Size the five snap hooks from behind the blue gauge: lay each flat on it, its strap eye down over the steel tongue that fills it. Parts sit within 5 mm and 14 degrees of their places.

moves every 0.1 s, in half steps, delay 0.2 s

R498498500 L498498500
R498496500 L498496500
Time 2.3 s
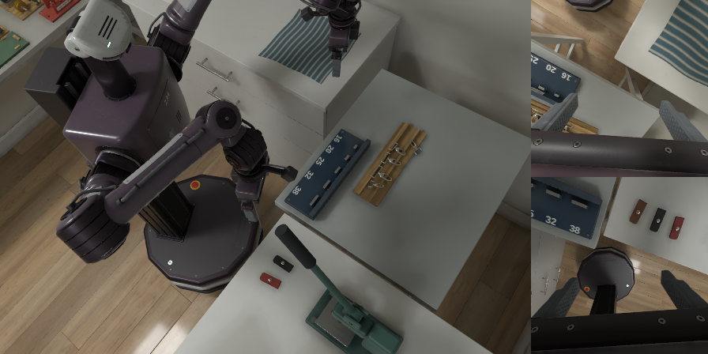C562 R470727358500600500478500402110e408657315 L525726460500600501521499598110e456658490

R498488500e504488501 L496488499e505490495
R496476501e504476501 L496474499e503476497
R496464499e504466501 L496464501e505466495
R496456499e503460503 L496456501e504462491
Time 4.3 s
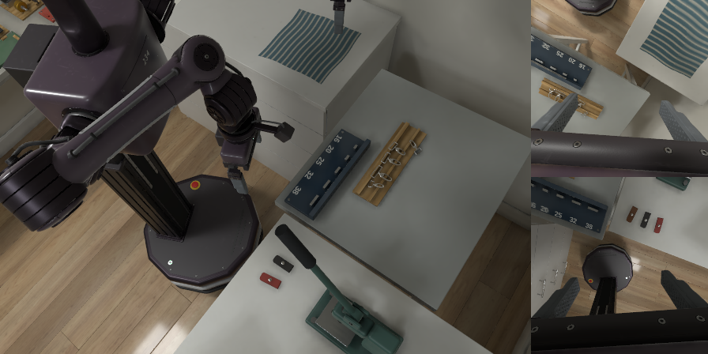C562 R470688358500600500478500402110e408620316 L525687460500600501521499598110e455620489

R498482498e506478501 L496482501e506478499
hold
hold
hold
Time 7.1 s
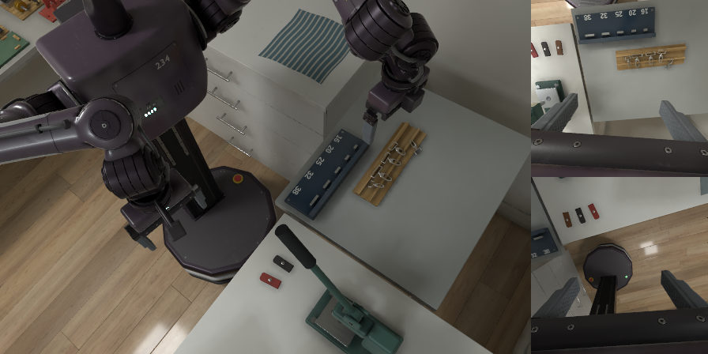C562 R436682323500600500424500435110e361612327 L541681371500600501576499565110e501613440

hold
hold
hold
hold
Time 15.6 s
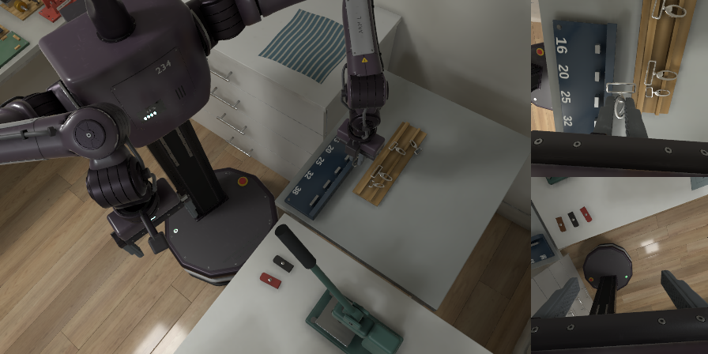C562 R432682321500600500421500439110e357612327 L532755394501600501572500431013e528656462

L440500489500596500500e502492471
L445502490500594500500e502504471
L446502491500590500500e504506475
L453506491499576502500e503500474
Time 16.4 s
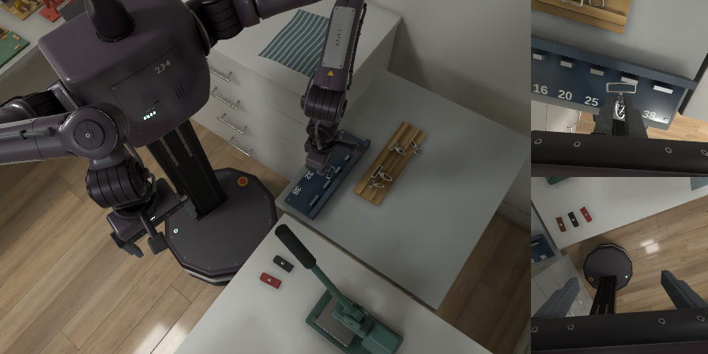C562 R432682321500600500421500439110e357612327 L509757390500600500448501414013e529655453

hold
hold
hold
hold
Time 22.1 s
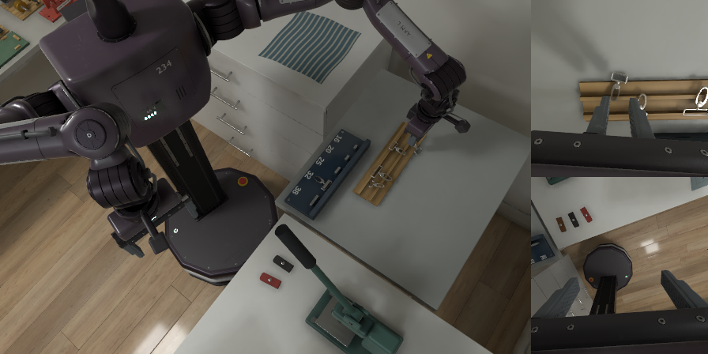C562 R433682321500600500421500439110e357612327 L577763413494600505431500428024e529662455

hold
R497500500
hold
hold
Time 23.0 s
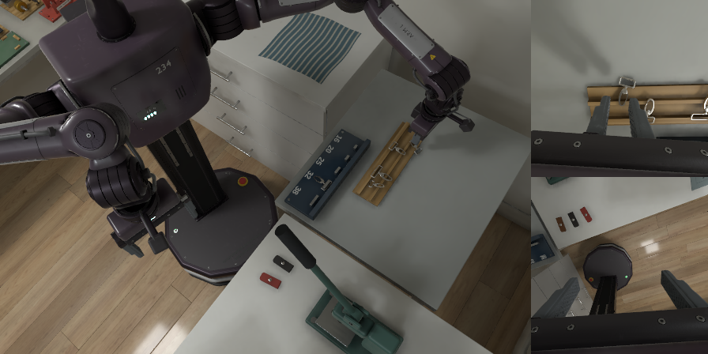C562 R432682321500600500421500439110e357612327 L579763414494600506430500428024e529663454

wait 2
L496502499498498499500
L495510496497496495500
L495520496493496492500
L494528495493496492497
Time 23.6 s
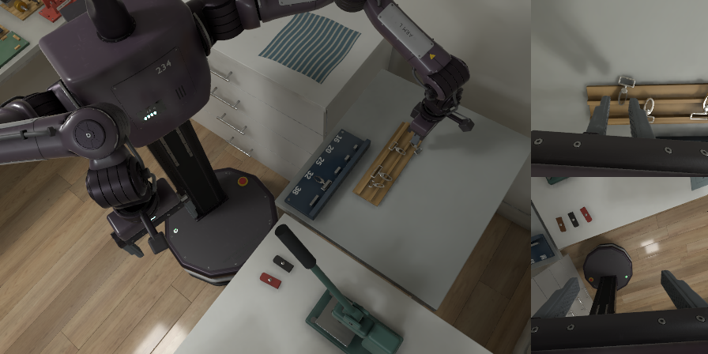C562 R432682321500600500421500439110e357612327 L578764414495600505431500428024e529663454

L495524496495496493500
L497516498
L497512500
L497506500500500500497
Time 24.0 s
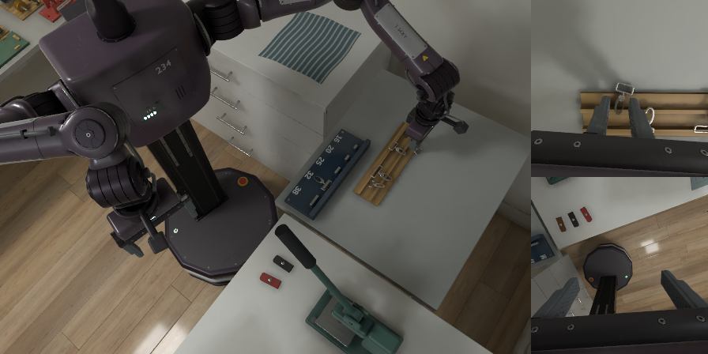C562 R432682321500600500421500439110e357612327 L578769413500600501433501426024e529665458

L497502500
L497500500501500498497
hold
L496498502500500500497
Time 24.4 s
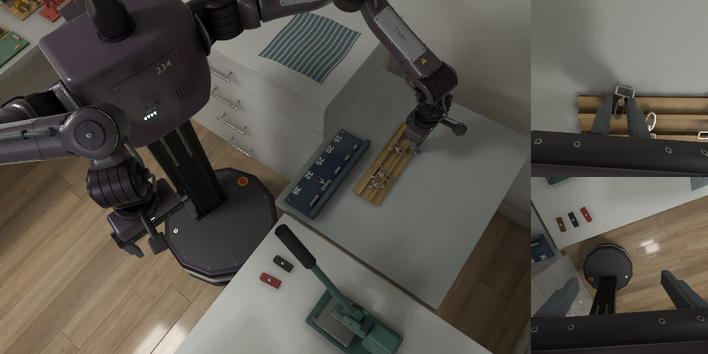C562 R432682321500600500421500439110e357612327 L578771413500600501433501426018e529666457

hold
L496498502500500500497
hold
L497496500500500500497
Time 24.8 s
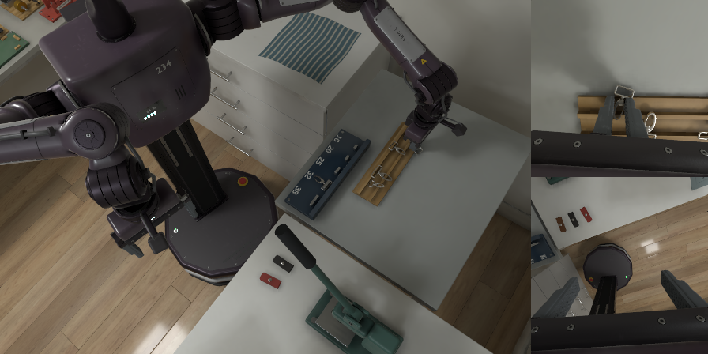C562 R432682321500600500421500439110e357612327 L578772413500600501433501426014e529666457

L497490500
L496478499
L494452501
L490432500498500499500
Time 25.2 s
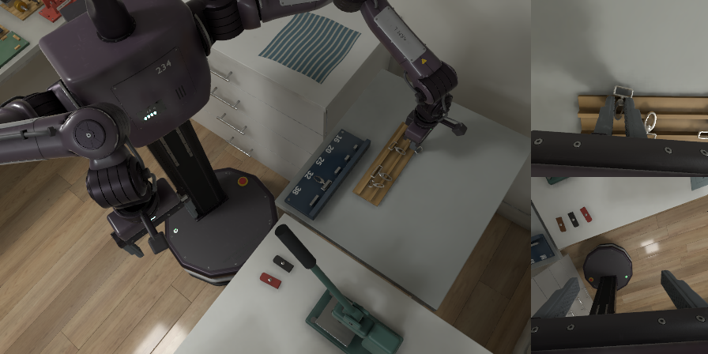C562 R432682321500600500421500439110e357612327 L578771413500600501433501426013e529665458

L466432498497500495500
L440444496495498493500
L414468493493496492500
L395490491490496490500
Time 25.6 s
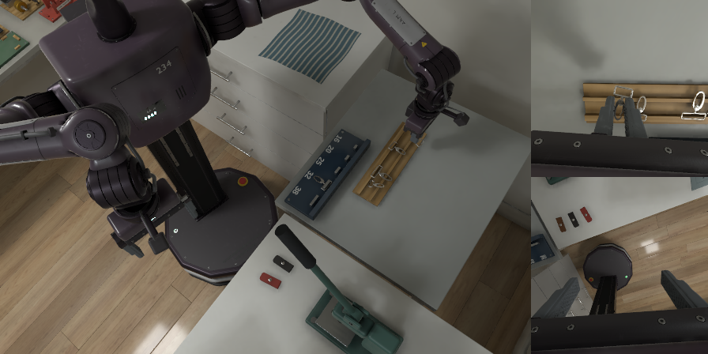C562 R432682321500600500421500439110e357612327 L576760412501600500433501425013e527662466

L388500491489496489500
L386504489490496490500
L385508491491496488500
L391508490491496488500
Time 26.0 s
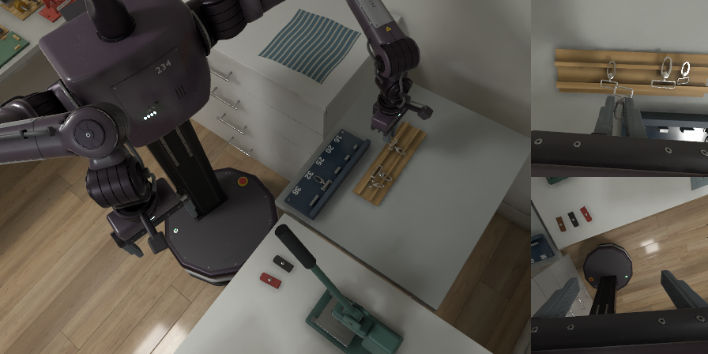C562 R432682321500600500421500439110e357612327 L553755411510599493436501424013e521665482

L407506493492498491500
L428506494492498494500
L458504498
L484500500
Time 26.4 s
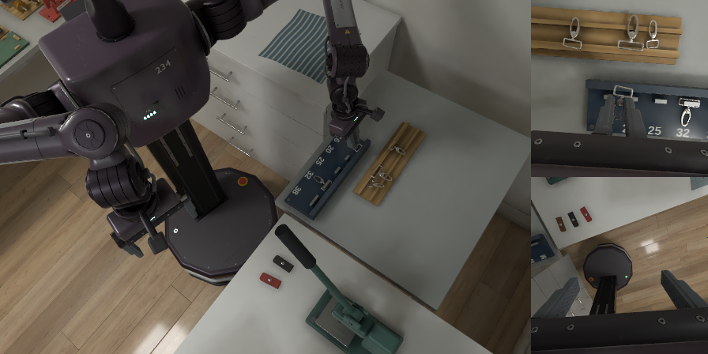C562 R432682321500600500421500439110e357612327 L530757409519597487438502422012e517668489

hold
hold
L497498500
hold
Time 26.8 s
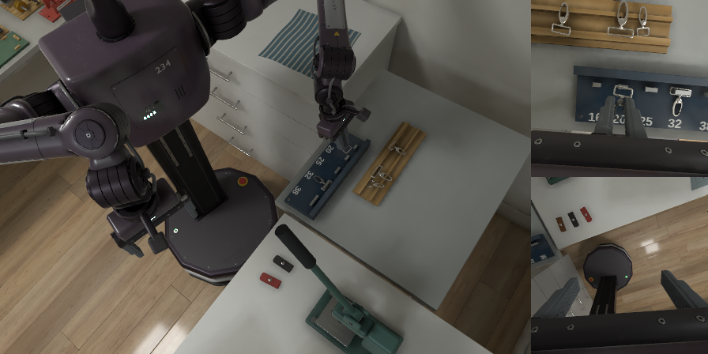C562 R432682321500600500421500439110e357612327 L525757408520597485438501421012e517668489

hold
L496502499498496499500
L497506498498490499500
L497516498500482500500
L498524496501478498500
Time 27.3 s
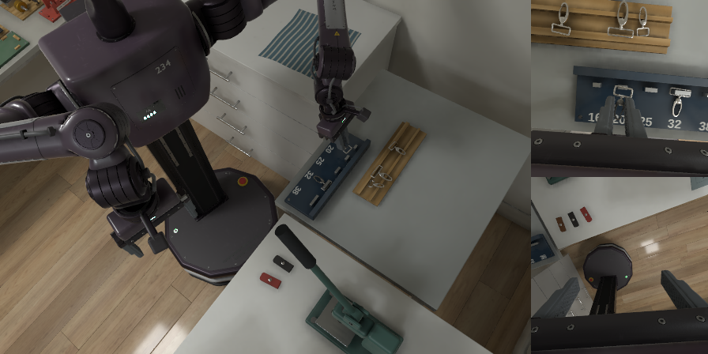C562 R432682321500600500421500439110e357612327 L525758408521597485439501420012e517668489

L498528496501486498500
L498526499
L498520503
L498514503
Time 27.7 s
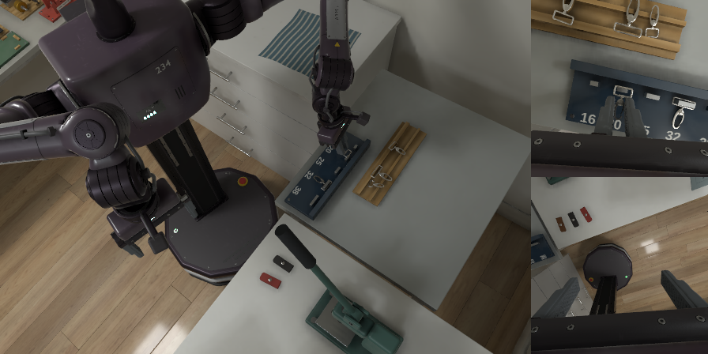C562 R432682321500600500421500439110e357612327 L525762407523597488449501414012e520667484

L497512500
L497512500
L498512499
L498510499
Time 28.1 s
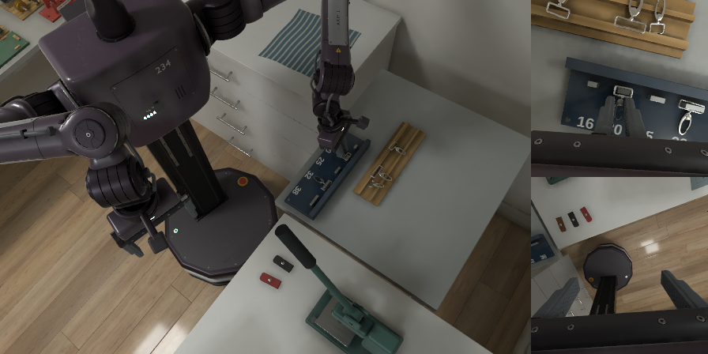C562 R432682321500600500421500439110e357612327 L525767407523597488450501413012e521668483

L496506502
L497504500
hold
hold
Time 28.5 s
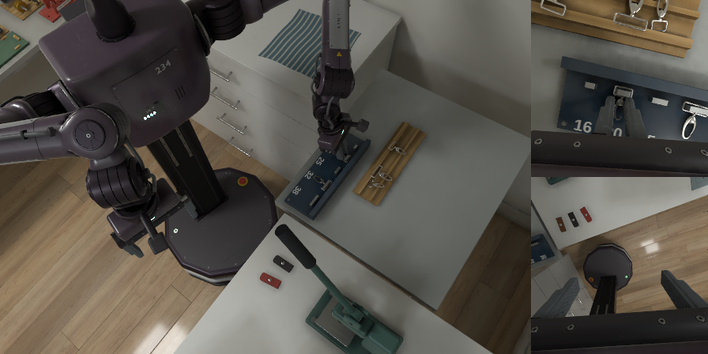C562 R432682321500600500421500439110e357612327 L525770407523597488450501413012e522668482

hold
L497498500500498500500
L496498502500498500514
hold
L499498502
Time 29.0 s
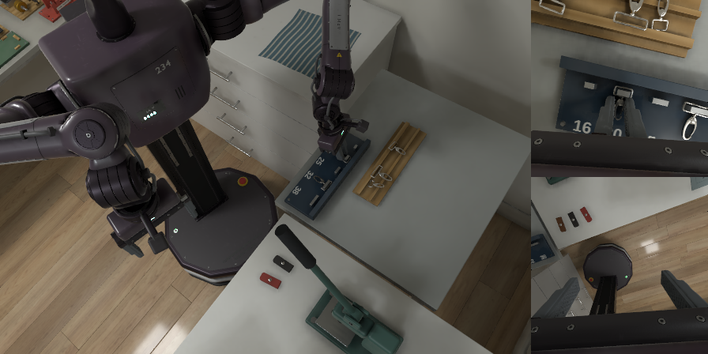C562 R432682321500600500421500439110e357612327 L525770407523597488450501413012e522668481

hold
hold
hold
hold
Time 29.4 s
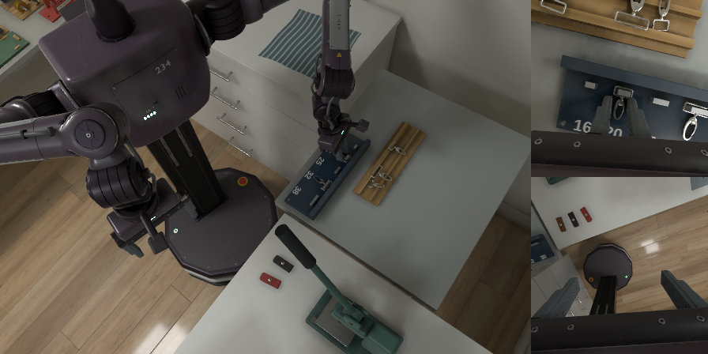C562 R432682321500600500421500439110e357612327 L525770407523597488451501413026e522668481

hold
hold
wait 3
L497494500
L497486500
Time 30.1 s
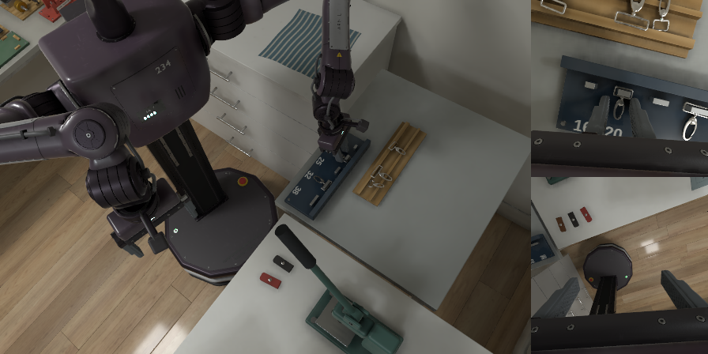C562 R432682321500600500421500439110e357612327 L525770407523597488451501413026e522668481

L497470500
L500458500500498500500
L504458501500488500500
L512466501502474501500
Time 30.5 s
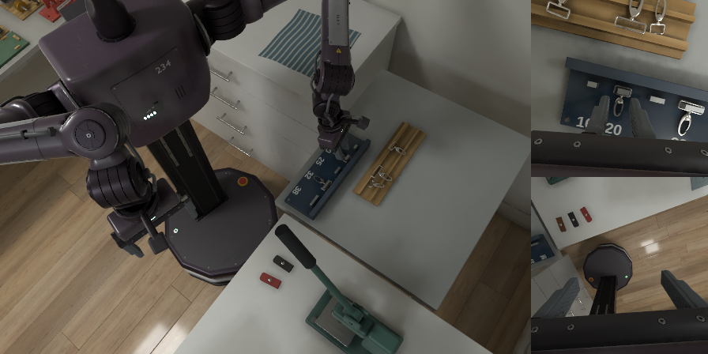C562 R432682321500600500421500439110e357612327 L525767407523597488451501413026e521668483

L522480502502450504500
L532492502502428507500
L540498504501412508500
L548498504498400509500e518488451
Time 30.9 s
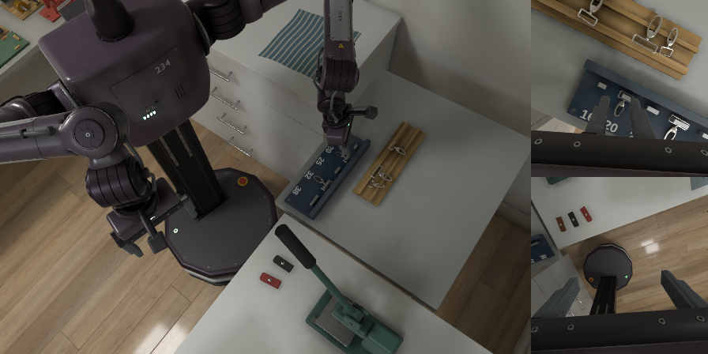C562 R432682321500600500421500439110e357612327 L529760408523597495478501402026e522666481

L549498505497396508500e515490458
L549496505495394506500e510494467
L548498507494394508500
L550496504492394507500
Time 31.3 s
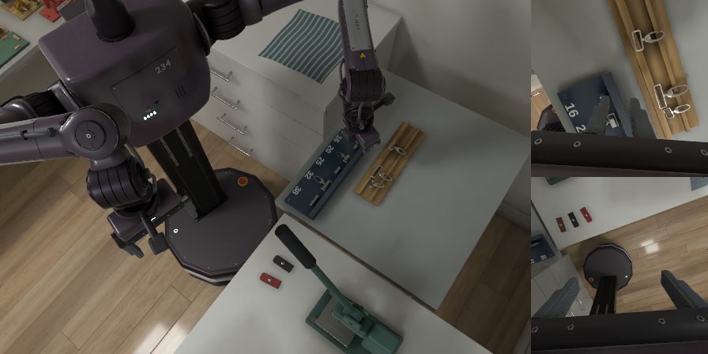C562 R432682321500600500421500439110e357612327 L539760408516598508543500410026e526664471

L550498504492394504500
L550498504492394501500
L549500505490396500500
L546502506490398497500e501502498
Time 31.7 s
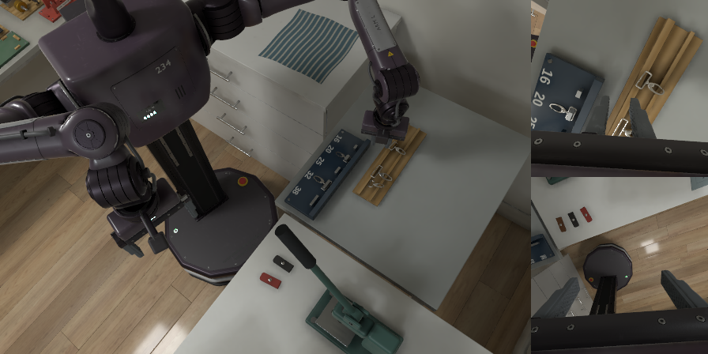C562 R432682321500600500421500439110e357612327 L552760409502600510598500480026e527665468

L542506505491406495500e502500497
L536506503492420497500
L526506503495444496500
L514504501498466496500
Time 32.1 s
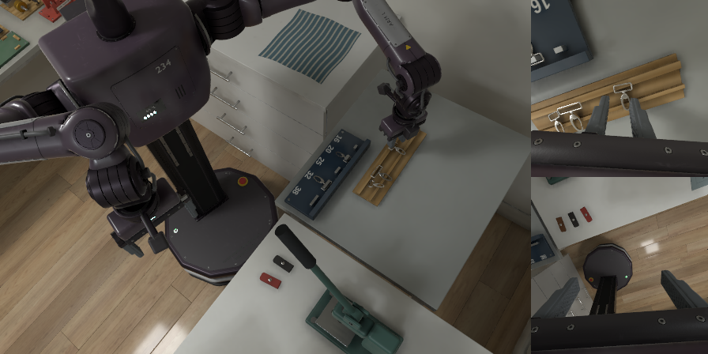C562 R432682321500600500421500439110e357612327 L563761410499600503585499553026e527666468

L504500501498484499500
L500498500498494499500
hold
hold
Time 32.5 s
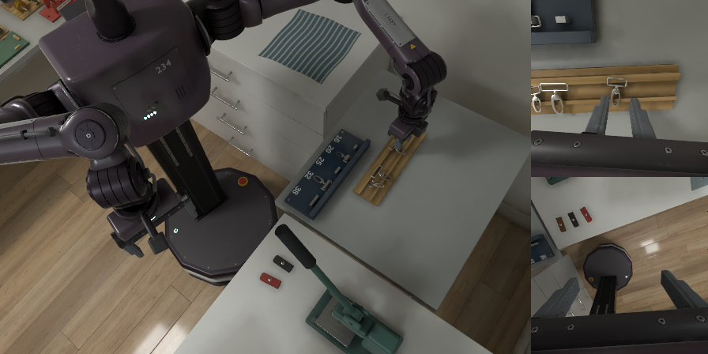C562 R432682321500600500421500439110e357612327 L566762410500600501570499571026e527667468

hold
L497502500
L496510499500502500500
L494520495
L494528495500502500497
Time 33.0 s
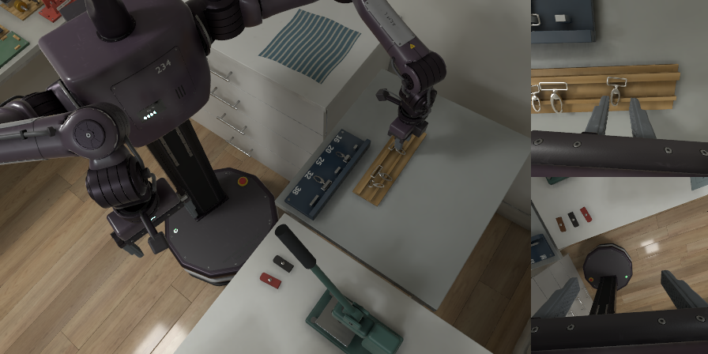C562 R432682321500600500421500439110e357612327 L566762410501600500570499571026e527667468

L494524498
L496516499
L497510500
L497506500500500500497
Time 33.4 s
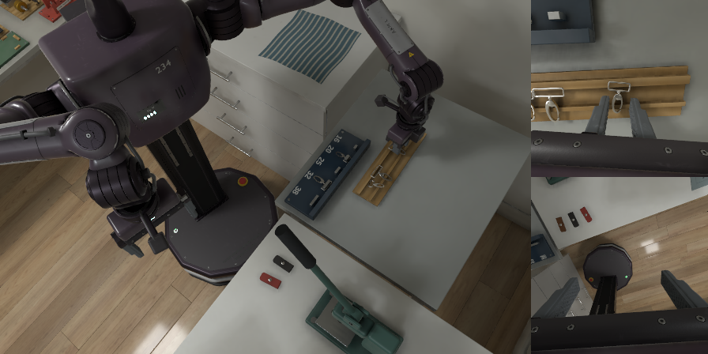C562 R432682321500600500421500439110e357612327 L566768409500600501571499570026e527669466

L497504500
L497500500500500500497
L497498500
L497498500501500498497
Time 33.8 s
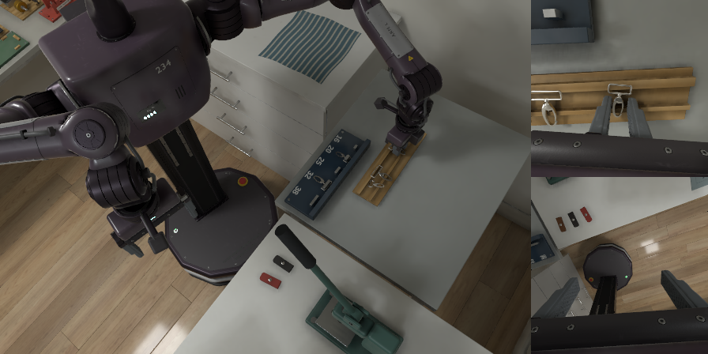C562 R432682321500600500421500439110e357612327 L566770409500600501571499570020e528669465

hold
L497498500500500500497
hold
L497498500500500500497
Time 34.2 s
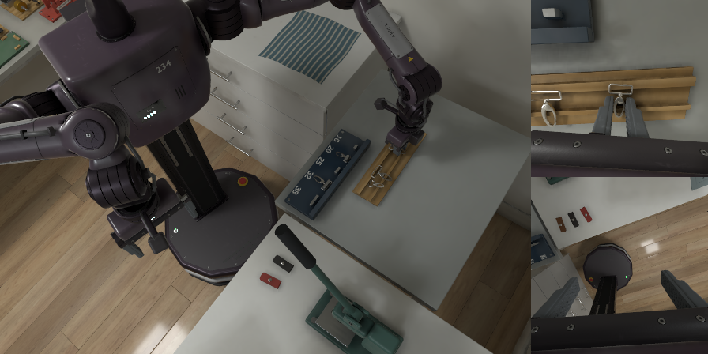C562 R432682321500600500421500439110e357612327 L566770409501600501571499570015e528669465

L497490500
L496480502500500500497
L497456500
L494438501500502500497
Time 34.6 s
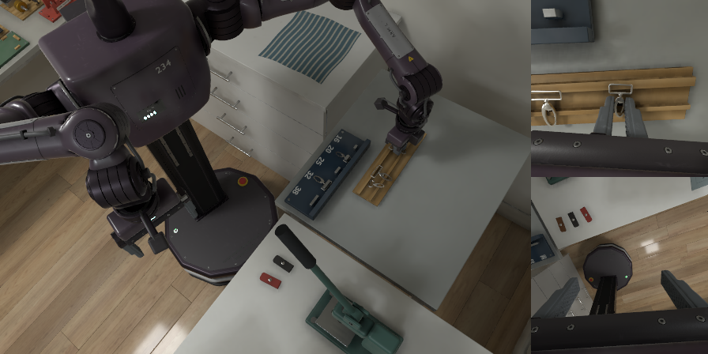C562 R432682321500600500421500439110e357612327 L566770409500600501571499570014e528669465

L490438500500512500500
L484450498500522500497
L474470495500540500500
L463488492500560500500e498492503
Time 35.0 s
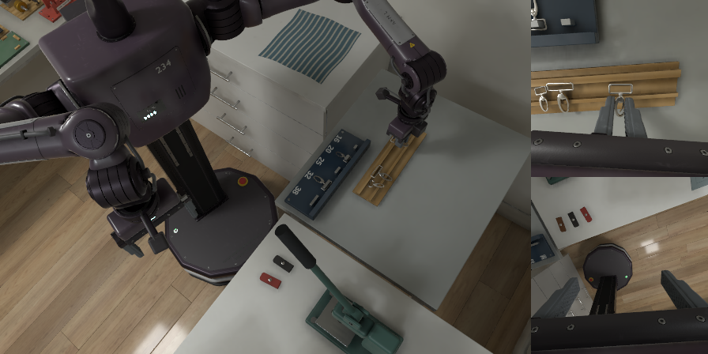C562 R432682321500600500421500439110e357612327 L565759409500600501574499567012e527667468

L455496490500578500500e498492503
L446500491501592498500e497496500
L442500490501598498500e499500502
L440498489502598501500e500496500
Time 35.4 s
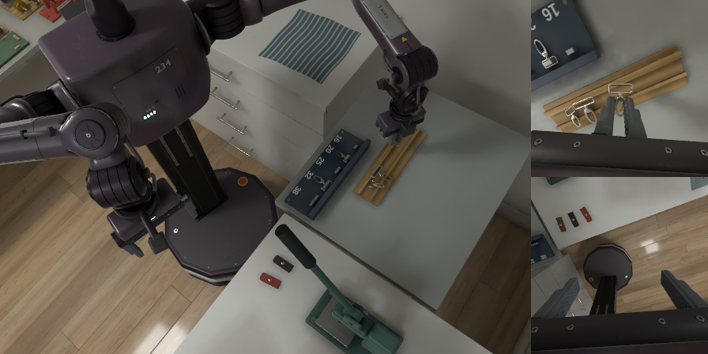C562 R432682321500600500421500439110e357612327 L558755407500600500596499529012e526665471

L439498490502600501500
L441498487500600500500
L442500490500602500500
L442500490502602501500
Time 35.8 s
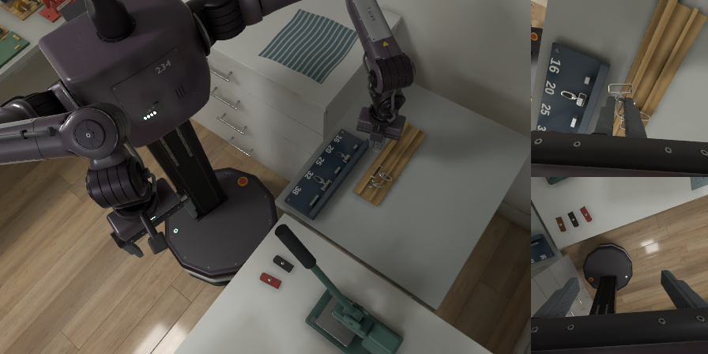C562 R432682321500600500421500439110e357612327 L547755405501600501593500463012e526664472

L440498489502600501500
L441498487500600500500e504492485
L443500488499598502500e504490485
L443504488499594502500
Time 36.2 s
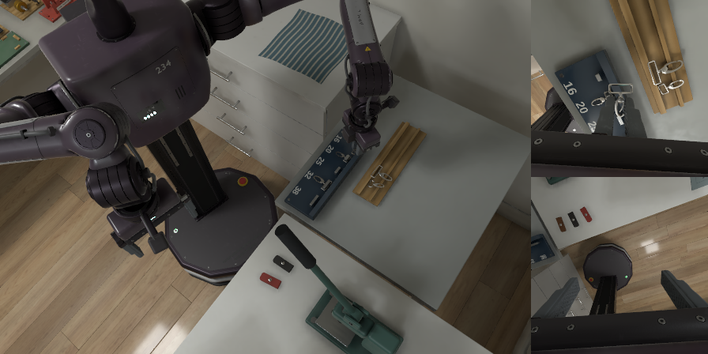C562 R432682321500600500421500439110e357612327 L533755402501600501531501405012e526665472

L451506492500584500500
L459508493500568500500
L471506495500548500500
L481504498500528500500
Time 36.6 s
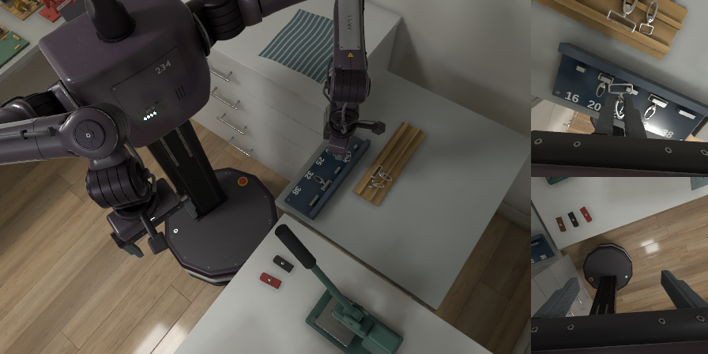C562 R432682321500600500421500439110e357612327 L521756400501600501461501408012e527664469

L490502500500514500500
hold
hold
L497502500500502500500
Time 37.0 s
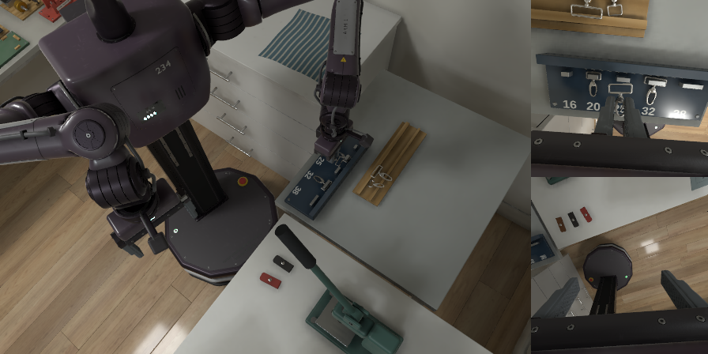C562 R432682321500600500421500439110e357612327 L517758399501600501438501421012e527664467

L497506500500506500500
L497516500500510500500
L497526498500512500500
L497530498
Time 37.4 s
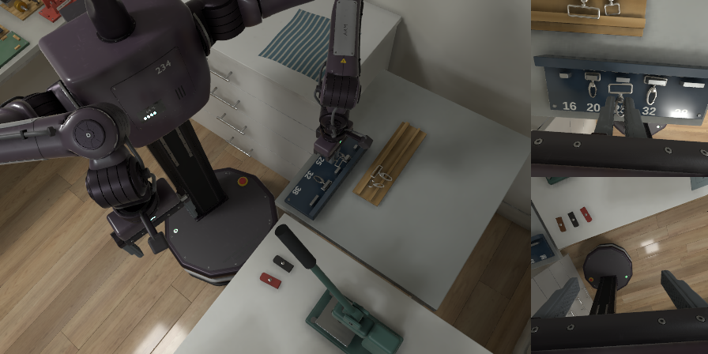C562 R432682321500600500421500439110e357612327 L517759399500600501436501423012e527664467

L497528500
L499520502
L497514500
L497512500
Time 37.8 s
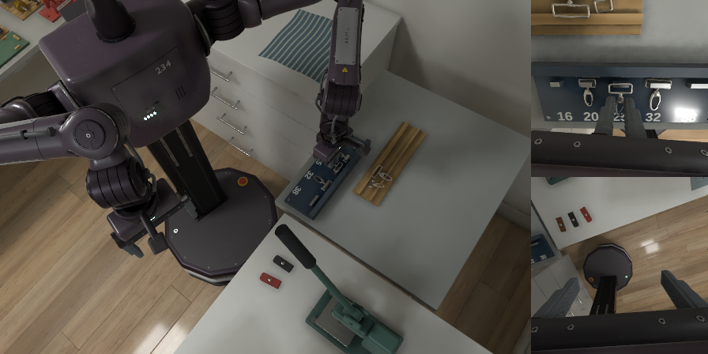C562 R432682321500600500421500439110e357612327 L517765399500600501432501427012e528666465

L498512503e503498490
L499512502
L498510499
L497508500
